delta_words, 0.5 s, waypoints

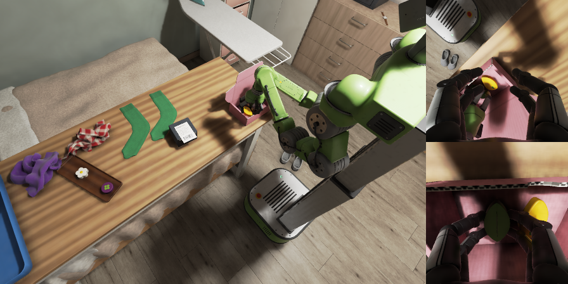R 318 1035 923, -9 99 6, -78 -3 -62, 34, tips 18 -25 146, 18 25 146, -18 24 146, -18 -25 146. L 242 906 780, -7 99 8, -100 -7 6, 50, tips 19 33 147, 18 -33 147, -18 -33 146, -18 33 147. Base. Camera 1057, 5 85 53, 100 -5 0

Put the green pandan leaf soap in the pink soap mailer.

R up 10 tipaway 0 open 3t500498500i500501500m500501500r500498500 L right 0 open 1t500500500i500500500m500500500r500500500 B500500500
